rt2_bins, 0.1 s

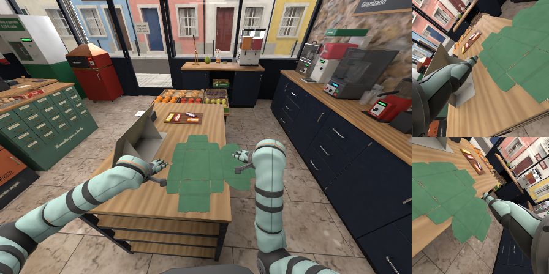R 428 -178 1072, 0 0 -100, 100 0 0, 25, tips 47 87 63, 22 121 81, 3 129 86. L 418 162 1048, 0 0 -100, -100 0 0, 25, tips 47 -87 62, 22 -121 81, 3 -129 86. Base. Camera 92 -8 1516, 78 -5 -62, -6 -100 0

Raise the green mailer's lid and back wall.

0 128 128 128 128 128 128 175 128 128 128 128 128 128 128 128 128 128 128 128 128 128 128 175 128 128 128 128 128 128 128 128 128 134 114 131
